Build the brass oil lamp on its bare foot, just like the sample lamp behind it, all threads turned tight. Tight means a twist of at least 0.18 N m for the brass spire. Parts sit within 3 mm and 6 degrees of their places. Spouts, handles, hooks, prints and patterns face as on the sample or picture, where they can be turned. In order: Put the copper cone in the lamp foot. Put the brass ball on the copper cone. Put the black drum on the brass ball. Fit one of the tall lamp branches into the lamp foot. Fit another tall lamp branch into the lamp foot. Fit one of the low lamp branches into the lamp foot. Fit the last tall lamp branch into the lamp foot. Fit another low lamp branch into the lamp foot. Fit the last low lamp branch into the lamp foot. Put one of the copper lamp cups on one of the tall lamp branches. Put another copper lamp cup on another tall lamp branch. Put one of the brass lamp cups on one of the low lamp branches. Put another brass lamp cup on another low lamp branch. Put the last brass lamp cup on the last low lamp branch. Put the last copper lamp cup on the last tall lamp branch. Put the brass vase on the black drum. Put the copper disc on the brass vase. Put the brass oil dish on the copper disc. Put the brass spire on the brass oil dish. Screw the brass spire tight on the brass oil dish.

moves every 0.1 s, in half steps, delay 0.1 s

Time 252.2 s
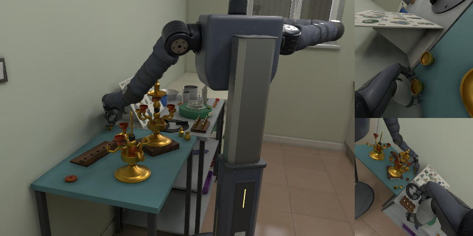C519 R582558633500600500400500507024t515519624i515574625m506544574r490540566l479540559e680514606 L405658656467594508479500402039t515481625i524427626m506426626r490460566l479461559e454585567

Lt500500499i500501500m500505500
Lt500498499i500502499m500501499
Lt501491499i499504499m500502499r500500499
Lt501485498i499507499m500504499r500500497l500500497
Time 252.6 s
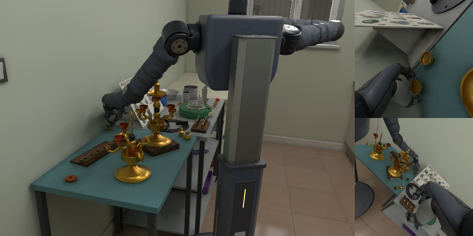C519 R582558633500600500400500507024t515519624i515574625m506544574r490540566l479540559e680514606 L405658655467594508479500402037t515481624i524429625m506429625r490460566l479461559e454585567

Lt501483497i499508499m500506498l501500497
Li499509498m500507498r500500497
Li499510498m500508498r500500497l501499498
Ll500500498
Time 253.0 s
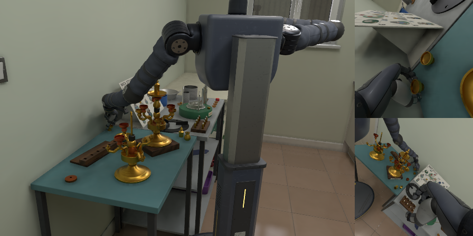C519 R582558633500600500400500507024t515519624i515574625m506544574r490540566l479540559e680514606 L405658656467594508479500402035t515479625i524429626m506429625r490460562l479460556e454585567

Li499509498r500500497l500500498
L500498500l500500498
L500486500r500499497l500499498
L500468498
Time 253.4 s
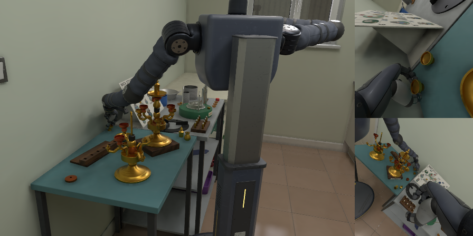C519 R582558633500600500400500507024t515519624i515574625m506544574r490540566l479540559e680514606 L405658656467594508479500402035t515479625i524430626m506430626r490460559l479460553e454585566

L498452494500502500500
L498440488500506500500r499499499l500499498
L494434476500510500500e480502460
L494432468500514498500
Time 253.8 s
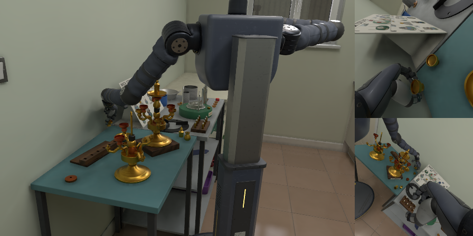C519 R582559633500600500400500507024t515519624i515574625m506544574r490540566l479540559e680514606 L405647654467594509476500403035t515479625i524430626m506430626r490459557l478459552e450586559

L492430458500516500500r500499499
L495426452500518500500
L499426440498518498500
L501424430498518498500
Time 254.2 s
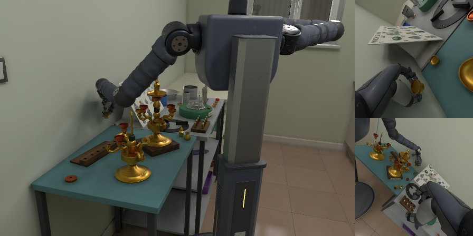C519 R582559633500600500400500507024t515519624i515574625m506544574r490540566l479540559e680514606 L403632645468594513464500407035t515479625i524430626m506430626r490458556l478458551e444583546

L505430420500520500500
L507436412500518500500
L511444406500516498500e489478412
L513452402500516498500e501482412
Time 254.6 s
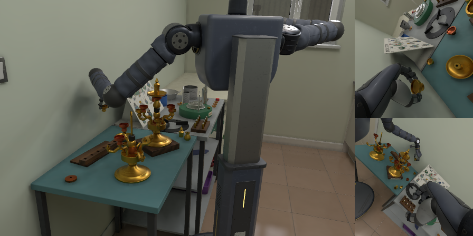C519 R582558633500600500400500507024t515519624i515574625m506544574r490540566l479540559e680514606 L405616625470594517451500413035t515479625i524430626m506430626r490458556l478458551e439578527

L517462398498514498500e511486412
L519470398498512498500
L523478396500512498500
L525484394500510500500
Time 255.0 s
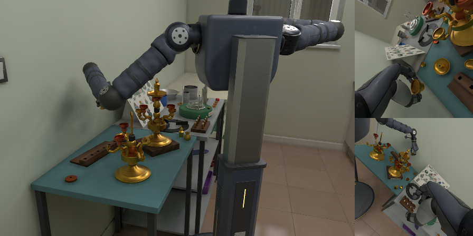C519 R582559633500600500400500507024t515519624i515574625m506544574r490540566l479540559e680515606 L409610606472594519443500418035t515479625i524430626m506430626r490458556l478458551e444576508

L525492392498508500500
L527498392498508500500
L527502392500506498500
L529506394500506498500
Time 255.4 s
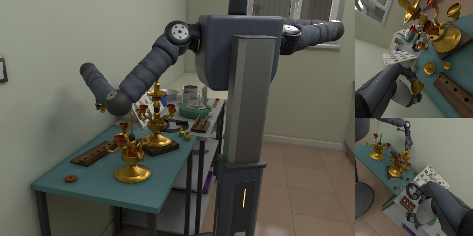C519 R582558633500600500400500507024t515519624i515574625m506544574r490540566l479540559e680515606 L415608583473594521438500422035t515479625i524430626m506430626r490458556l478458551e456576492

L529510394
L531514394498504500500
L531516396498504500500
L531518402
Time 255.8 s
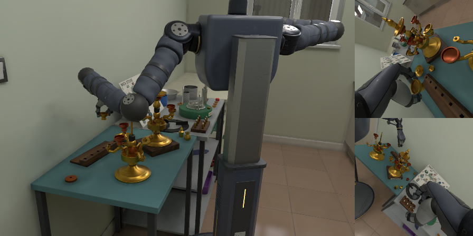C519 R582558633500600500400500507024t515519624i515574625m506544574r490540566l479540559e680515606 L423610558474594522435500424035t515479625i524430626m506430626r490458556l478458551e473574479

L529518408500502498500e576502473
L527518414t502484496r500499500e574512489
L527520418498502500500e568504487
L527522424498502500500
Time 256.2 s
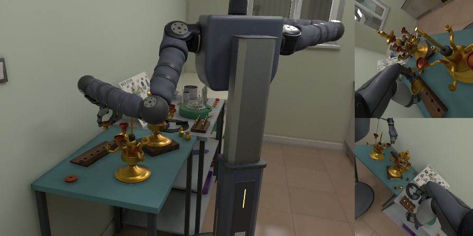C519 R582558633500600500400500507024t515519624i515574625m506544574r490540566l479540559e680515606 L428613541475594523434500425035t515479624i524430626m506430626r490457556l478458551e489575474

L521524442
L512528462
L506530482
L502528496
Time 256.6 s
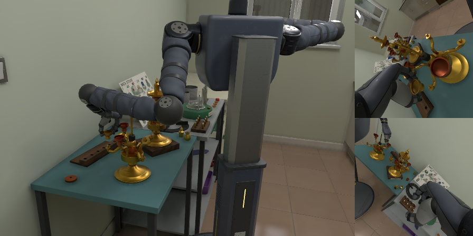C519 R582558633500600500400500507024t515519624i515574625m506544574r490540566l479540559e680515606 L432619530475594522433500426035t515479624i524430626m506430626r490457556l478458551e496574472

L500516500
hold
hold
L500500500
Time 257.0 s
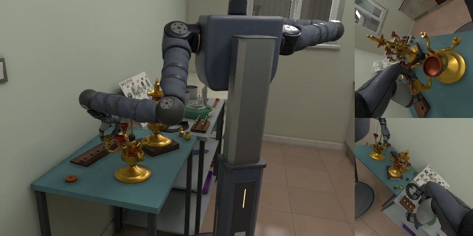C519 R582558633500600500400500507024t515519624i515574625m506544574r490540566l479540559e680515606 L432622530475594522433500426035t515479624i524430626m506430626r490457556l478458551e496574473

hold
L498502500500500498500
L496502500500500496500
L496506500502500494500
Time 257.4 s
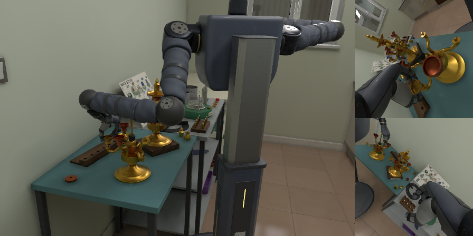C519 R582558633500600500400500507024t515519624i515574625m506544574r490540566l479540559e680515606 L432622530476595522433501426035t515479624i524430626m506430626r490457556l478458551e495574473

L498508500
L500510500
L500510500
L500512500
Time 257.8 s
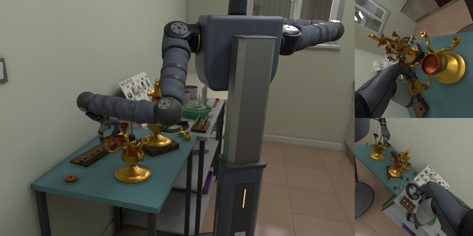C519 R582558633500600500400500507024t515519624i515574625m506544574r490540566l479540559e680515606 L432625530478595523433503426035t515479624i524430626m506430626r490457556l478458551e495575474

L500512500
L500508500
hold
hold
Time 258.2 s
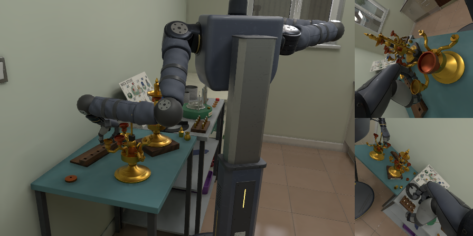C519 R582558633500600500400500507024t515519624i515574625m506544574r490540566l479540559e680515606 L432626530478595523433502426035t515479624i524430626m506430626r490457556l478458551e495576474

hold
L500500500
L500502500t501488498i499507499m500506498
Lt500496500i500502500m500502500
Lt500501500i500499500m500499500
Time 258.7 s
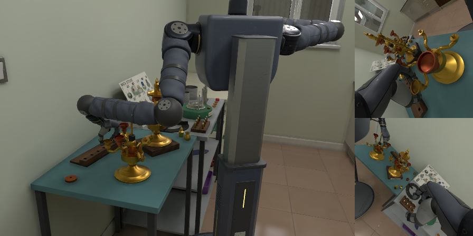C519 R582558633500600500400500507024t515519624i515574625m506544574r490540566l479540559e680515606 L432627530478595523433502426036t515480625i524429626m507429626r490457556l478458551e495576474

Lt500502500i500498500m500498500
Lt500503500i500497500m500497500
Lt500503500i500496500m500496500
Lt500505500i500493500m500493500r500502503l500501504
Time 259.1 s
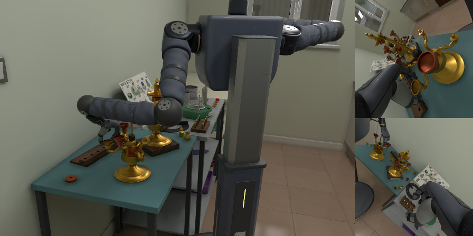C519 R582558633500600500400500507024t515519624i515574625m506544574r490540566l479540559e680515606 L432627530478595523433502426044t515484625i524425626m507425626r490457556l478458551e495576474

Lt500503500r500501503l500501503
Lt500501500r500502506l501502505
Lr500500504l500500503
L500498500i499500500r500500504l500500503
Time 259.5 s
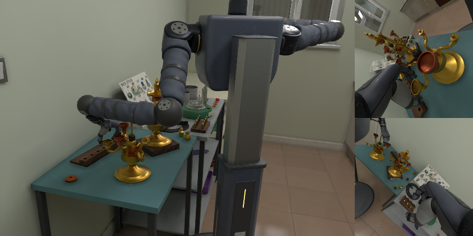C519 R582558633500600500400500507024t515519624i515574625m506544574r490540566l479540559e680515606 L432627530478595523433502426050t515486625i524421626m507420626r490459562l478460556e495576474

L500486500r500500502l500500502
L498476502498502500500t500501500i500499500m500499500r500500502
L486484514496512498500l500500501
L472500528496522496500r500501502l501500501
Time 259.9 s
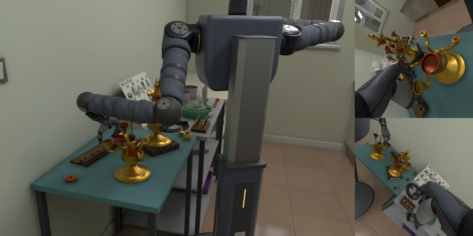C519 R582558633500600500400500507024t515519624i515574625m506544574r490540566l479540559e680515606 L430623532480595523429502430052t515486625i524420626m507420626r490459565l478460558e491575474

L464514540494530496500t500501500
L463522546494534496500
L467524548492536496500l500501501
L475524548492536496500
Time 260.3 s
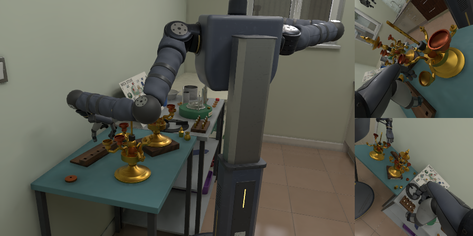C519 R582558633500600500400500507024t515519624i515574625m506544574r490540566l479540559e680515606 L423628542489597522414501450052t515487625i524420626m507420626r490460566l479461559e472575479

L483522548492536496500
L487520550492536498500
L493520552492536498500
L497522552492536498500
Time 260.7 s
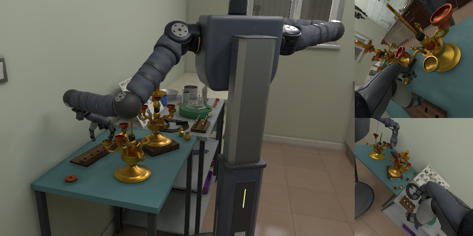C519 R582558633500600500400500507024t515519624i515574625m506544574r490540566l479540559e680515606 L421632551496598518404501471052t515487625i524420626m507420626r490460566l479461560e457574489

L501522552492536500500
L505520554494536500500
L511518552494536500500
L513518552494536500500
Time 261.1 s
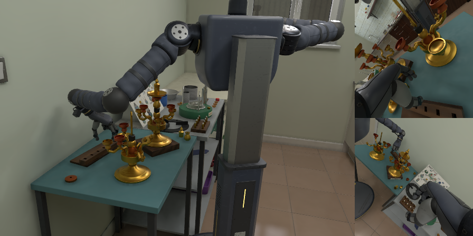C519 R582558633500600500400500507024t515519624i515574625m506544574r490540566l479540559e680515606 L422637562500599513400501498052t515487625i524420626m507420626r490460566l479461560e446574501

L517518554494536502500e457488558
L519518554494536502500e459486560
L523518554494536502500
L525518554494536502500
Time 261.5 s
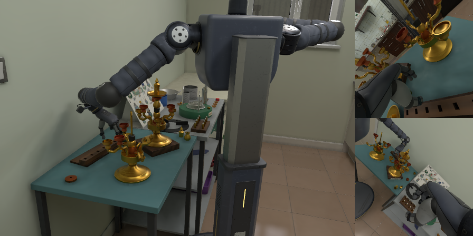C519 R582558633500600500400500507024t515519624i515574625m506544574r490540566l479540559e680514606 L426641573502600508403500525052t515487625i524420626m507420626r490460566l479461560e438573515

L529516554494536502500e481504568
L531516554494536502500e485502568
L533516554496536504500e495508570
L537518554496536504500e501510570
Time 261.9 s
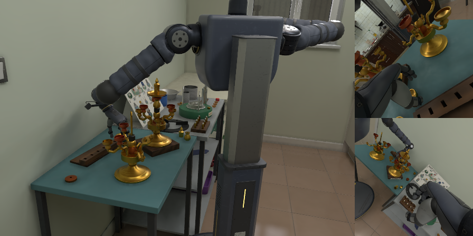C519 R582558633500600500400500507024t515519624i515574625m506544574r490540566l479540559e680514606 L434645587501600503415500553052t515487625i524420626m507420626r490460566l479461560e436574530

L537524550496532504500e507514568
L532528544496528502500e509514562
L522532528498518500500e508508544
L508530512500508500500e506504524
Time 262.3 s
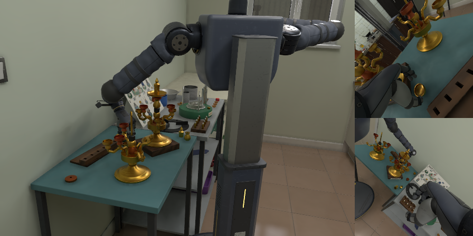C519 R582559633500600500400500507024t515519624i515574625m506544574r490540566l479540559e680515606 L439651594500600500426500567052t515487625i524420626m507420626r490460566l479461560e437577542

L502520500
hold
hold
hold
